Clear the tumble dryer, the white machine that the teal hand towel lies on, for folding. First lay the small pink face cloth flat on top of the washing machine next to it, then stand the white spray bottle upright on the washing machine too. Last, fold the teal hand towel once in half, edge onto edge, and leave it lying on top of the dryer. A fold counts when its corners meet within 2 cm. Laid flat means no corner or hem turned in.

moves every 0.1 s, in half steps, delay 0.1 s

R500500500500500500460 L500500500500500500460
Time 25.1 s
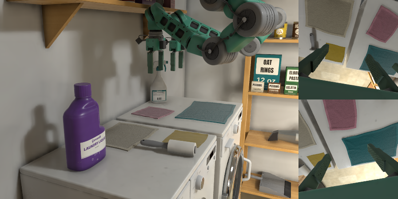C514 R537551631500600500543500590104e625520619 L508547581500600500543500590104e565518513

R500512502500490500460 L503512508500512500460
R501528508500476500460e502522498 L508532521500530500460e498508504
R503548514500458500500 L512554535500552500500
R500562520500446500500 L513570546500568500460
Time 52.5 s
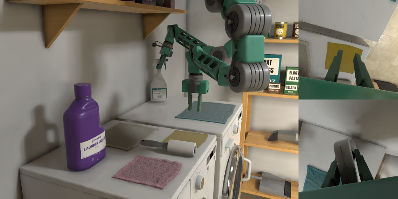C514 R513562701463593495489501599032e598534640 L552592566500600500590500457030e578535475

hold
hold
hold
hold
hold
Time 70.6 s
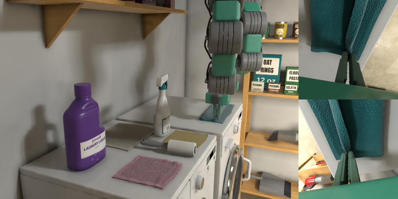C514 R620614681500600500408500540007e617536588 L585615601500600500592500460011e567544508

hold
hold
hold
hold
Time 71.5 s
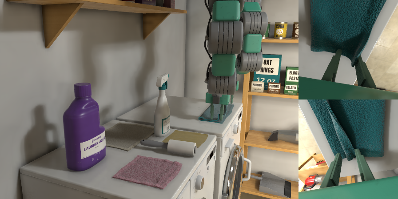C514 R620614681500600500408500540035e617535588 L586614600500600500592500460035e566544508

R508440497 L508442497
R502428498 L502428502
R494424503 L492424503
R487424507 L483422508
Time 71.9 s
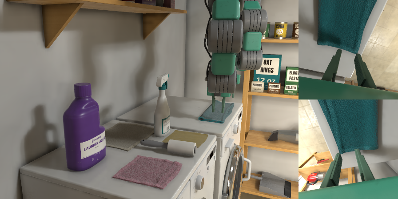C514 R622602680500600501408500540035e616533586 L587603600500600500592500460035e566543508

R485428507 L479428508
R485438507 L481438510
R487452507 L485452507
R494474503 L492474503500500502500
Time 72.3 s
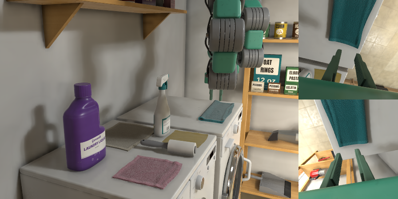C514 R619588682500600501408500540035e617531587 L583588602500600500592500460035e567540510

hold
R500498498
Re501540508 L500500500
R500500500
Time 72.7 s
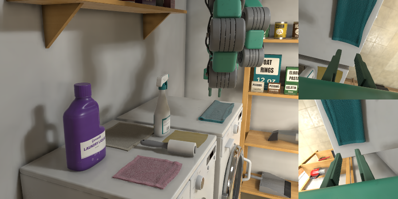C514 R618584682500600501408500540035e618530588 L582585602500600500592500460035e567539510

hold
hold
hold
hold
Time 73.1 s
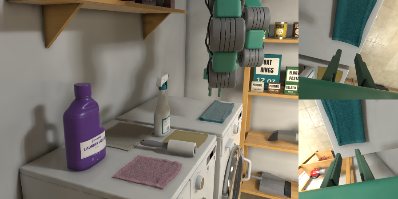C514 R618584682500600500408500540035e618530588 L582585602500600500592500460035e567539510

hold
hold
hold
hold
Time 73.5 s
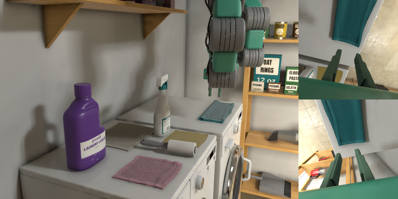C514 R618584682500600501408500540035e618530588 L582585602500600500592500460035e567539510

done
